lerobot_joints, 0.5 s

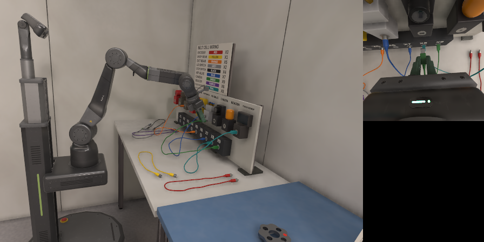R joints 17 31 65 10 57 -21, 658 -217 1033, 49 0 -87, 1 -100 0, 14. Torso joints 346. Base. Camera 71 -1287 1328, 39 89 -25, 92 -38 7
{"j1.pos": 17.2, "j2.pos": 30.6, "j3.pos": 64.5, "j4.pos": 10.4, "j5.pos": 56.8, "j6.pos": -21.5, "grip.pos": 12, "t1.pos": 345.6, "forward.pos": 0.0, "left.pos": 0.0, "turn_left.pos": 0.0}

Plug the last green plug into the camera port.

{"j1.pos": 16.3, "j2.pos": 33.5, "j3.pos": 61.0, "j4.pos": 9.3, "j5.pos": 56.7, "j6.pos": -19.0, "grip.pos": 0, "t1.pos": 345.6, "forward.pos": -0.1, "left.pos": 0.1, "turn_left.pos": 0.0}
